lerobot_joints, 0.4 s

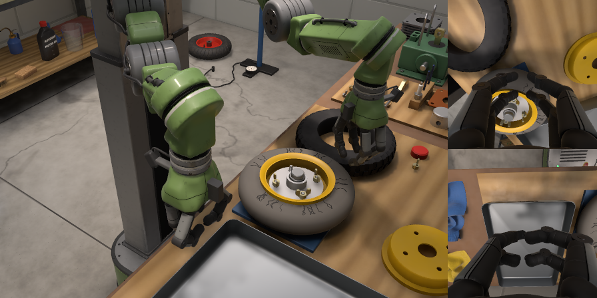R joints 38 -6 62 59 115 154 -12, 426 -465 978, 1 0 -100, 1 100 0, 0, tips 0 0 147, 18 11 108, -18 11 108, -18 -11 108. L joints -30 32 14 63 54 -141 -124, 544 -70 943, 0 1 -100, 88 -48 0, 14, tips 19 15 146, 18 -15 146, -18 -14 146, -18 15 146. Torso joints 778. Base. Camera 770 -876 1566, -45 65 -61, 82 57 0
{"right_j1.pos": 38.0, "right_j2.pos": -6.0, "right_j3.pos": 62.3, "right_j4.pos": 58.9, "right_j5.pos": 115.5, "right_j6.pos": 153.7, "right_j7.pos": -12.3, "right_grip.pos": 0, "right_thumb_x.pos": 0.4, "right_thumb_y.pos": -0.1, "right_thumb_z.pos": 146.5, "right_index_x.pos": 18.4, "right_index_y.pos": 11.0, "right_index_z.pos": 108.0, "right_middle_x.pos": -18.4, "right_middle_y.pos": 11.4, "right_middle_z.pos": 108.0, "right_ring_x.pos": -18.4, "right_ring_y.pos": -11.4, "right_ring_z.pos": 108.1, "left_j1.pos": -30.2, "left_j2.pos": 31.7, "left_j3.pos": 14.1, "left_j4.pos": 63.4, "left_j5.pos": 54.0, "left_j6.pos": -140.7, "left_j7.pos": -124.3, "left_grip.pos": 11, "left_thumb_x.pos": 18.9, "left_thumb_y.pos": 14.8, "left_thumb_z.pos": 146.3, "left_index_x.pos": 18.4, "left_index_y.pos": -14.9, "left_index_z.pos": 146.4, "left_middle_x.pos": -18.4, "left_middle_y.pos": -14.5, "left_middle_z.pos": 146.2, "left_ring_x.pos": -18.4, "left_ring_y.pos": 14.7, "left_ring_z.pos": 146.1, "t1.pos": 777.6, "forward.pos": 0.0, "left.pos": 0.0, "turn_left.pos": 0.0}

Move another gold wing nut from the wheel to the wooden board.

{"right_j1.pos": 37.9, "right_j2.pos": -6.0, "right_j3.pos": 62.3, "right_j4.pos": 59.0, "right_j5.pos": 115.5, "right_j6.pos": 153.7, "right_j7.pos": -12.3, "right_grip.pos": 0, "right_thumb_x.pos": 0.5, "right_thumb_y.pos": -0.1, "right_thumb_z.pos": 146.5, "right_index_x.pos": 18.4, "right_index_y.pos": 11.2, "right_index_z.pos": 108.2, "right_middle_x.pos": -18.4, "right_middle_y.pos": 11.6, "right_middle_z.pos": 108.8, "right_ring_x.pos": -18.4, "right_ring_y.pos": -11.6, "right_ring_z.pos": 108.4, "left_j1.pos": -40.7, "left_j2.pos": 36.3, "left_j3.pos": 12.3, "left_j4.pos": 59.1, "left_j5.pos": 51.8, "left_j6.pos": -137.4, "left_j7.pos": -129.1, "left_grip.pos": 11, "left_thumb_x.pos": 18.9, "left_thumb_y.pos": 14.9, "left_thumb_z.pos": 146.3, "left_index_x.pos": 18.4, "left_index_y.pos": -14.4, "left_index_z.pos": 146.4, "left_middle_x.pos": -18.4, "left_middle_y.pos": -14.3, "left_middle_z.pos": 146.2, "left_ring_x.pos": -18.4, "left_ring_y.pos": 14.8, "left_ring_z.pos": 146.1, "t1.pos": 777.6, "forward.pos": 0.0, "left.pos": 0.0, "turn_left.pos": 0.0}
